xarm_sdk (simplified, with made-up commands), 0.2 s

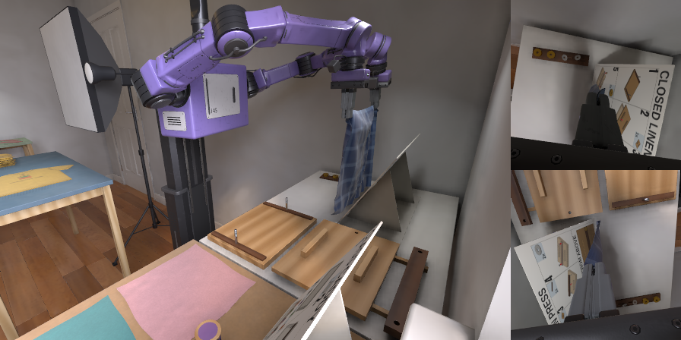R 559 47 1153, 0 0 -100, -99 13 0, 2. L 598 348 1159, 4 31 -95, 99 -13 0, 2. Base. Camera 721 -741 1239, -50 80 -32, 85 52 -3
right.set_servo_cartesian([558.6, 47.2, 1152.8, 180.0, 0.2, -97.4])
right.set_gripper_position(17)
left.set_servo_cartesian([597.9, 348.1, 1159.1, -179.9, -18.4, 82.4])
left.set_gripper_position(19)
base.move(0.0, 0.0, 0.0)

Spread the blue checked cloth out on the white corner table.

right.set_servo_cartesian([532.7, 49.7, 1130.6, 179.9, 0.2, -97.5])
right.set_gripper_position(0)
left.set_servo_cartesian([571.9, 350.8, 1138.3, -179.8, -24.8, 82.3])
left.set_gripper_position(1)
